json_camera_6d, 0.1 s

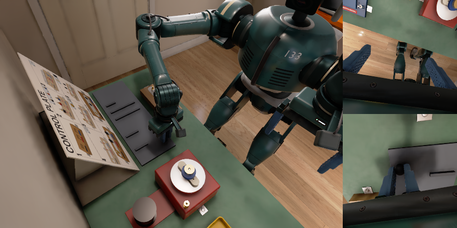R -21 79 769, -4 62 78, -72 52 -45, 18. L 258 68 452, -5 63 78, -67 -60 44, 110. Base. Camera 678, 5 -63 -78
{"right": {"position": [-0.021, 0.079, 0.769], "rotation": [0.689, 0.585, -0.429, -0.724, 0.519, -0.455], "gripper": 0.018}, "left": {"position": [0.258, 0.068, 0.452], "rotation": [-0.741, 0.501, -0.448, -0.670, -0.597, 0.441], "gripper": 0.110}, "base": [0.000, 0.000, 0.000]}

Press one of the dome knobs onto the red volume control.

{"right": {"position": [-0.021, 0.079, 0.769], "rotation": [0.689, 0.585, -0.427, -0.723, 0.519, -0.456], "gripper": 0.000}, "left": {"position": [0.258, 0.068, 0.452], "rotation": [-0.741, 0.501, -0.447, -0.670, -0.598, 0.440], "gripper": 0.110}, "base": [0.000, 0.000, 0.000]}
